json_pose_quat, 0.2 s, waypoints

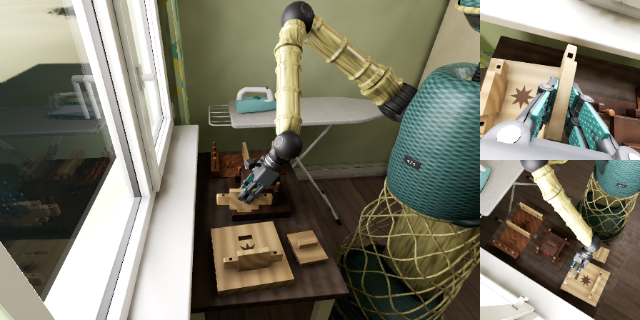R 758 -130 948, 50 -19 -84, -34 -94 1, 18. Camera 1026 526 1557, -29 -78 -55, -94 35 1
{"arm": {"position": [0.758, -0.130, 0.948], "rotation": [0.051, 0.946, -0.163, 0.274], "gripper": 0.018}}

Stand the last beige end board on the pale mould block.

{"arm": {"position": [0.765, -0.102, 0.908], "rotation": [0.031, 0.955, -0.106, 0.275], "gripper": 0.000}}
